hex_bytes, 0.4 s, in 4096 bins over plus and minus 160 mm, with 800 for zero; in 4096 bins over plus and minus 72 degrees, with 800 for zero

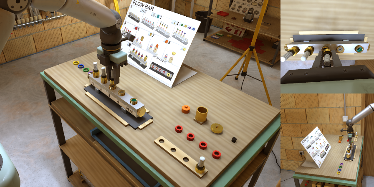R -93 531 810, 0 100 -1, 74 -1 -68, 27. Base. Camera 668, 1 59 80, 100 -2 0

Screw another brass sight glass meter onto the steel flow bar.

80E7B882C8078057C5FEE800800800
